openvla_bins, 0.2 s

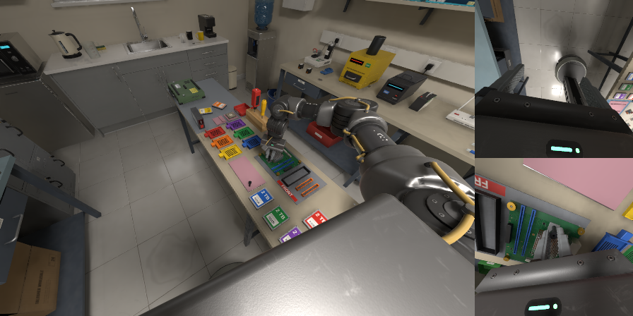R 171 -9 831, 0 64 77, -91 -32 26, 15. L -549 49 300, 0 64 77, 92 -30 25, 110. Base. Camera 699, 0 -64 -77

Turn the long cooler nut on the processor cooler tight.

128 129 129 128 102 97 57 128 128 128 128 128 128 255 128 128 128
